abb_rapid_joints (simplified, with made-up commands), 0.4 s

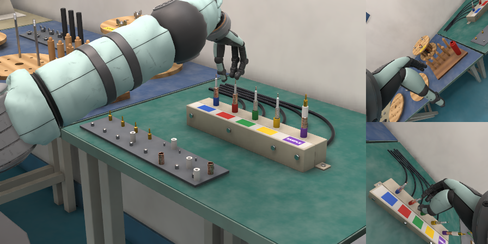R joints 117 39 -93 63 -118 73 -145, 708 -74 141, 1 0 -100, 100 -1 1, 18, tips 13 25 104, 20 55 106, 5 55 106. L joints -14 93 75 107 140 -123 61, 372 467 290, 0 0 -100, -100 0 0, 81, tips 13 10 103, 18 -89 104, 3 -90 105. Torso joints 164. Base. Camera -185 -946 544, 61 70 -38, 75 -66 -2
T_ROB_R: MoveAbsJ [116.8,39.1,-92.8,63.1,-117.8,72.6,-145.1], v10, fine, tool0;
T_ROB_R: g_MoveTo 17.6;
T_ROB_R: Set_thumb [12.9,25.0,104.4];
T_ROB_R: Set_index [20.1,55.4,106.0];
T_ROB_R: Set_middle [5.1,55.0,105.6];
T_ROB_L: MoveAbsJ [-14.0,93.1,74.7,106.8,140.3,-122.6,60.9], v10, fine, tool0;
T_ROB_L: g_MoveTo 80.6;
T_ROB_L: Set_thumb [12.7,10.3,103.3];
T_ROB_L: Set_index [17.8,-89.0,104.3];
T_ROB_L: Set_middle [3.5,-89.5,105.2];
Set_torso [163.8];
Set_base [0.0,0.0,0.0];

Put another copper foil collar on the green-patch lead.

T_ROB_R: MoveAbsJ [119.0,51.8,-93.2,93.8,-127.1,78.2,-127.9], v400, fine, tool0;
T_ROB_R: g_MoveTo 16.8;
T_ROB_R: Set_thumb [12.8,24.6,104.3];
T_ROB_R: Set_index [19.9,53.9,105.6];
T_ROB_R: Set_middle [5.1,54.6,105.5];
T_ROB_L: MoveAbsJ [-14.0,93.1,74.5,106.8,140.2,-122.5,60.8], v10, fine, tool0;
Set_base [0.0,0.2,0.0];
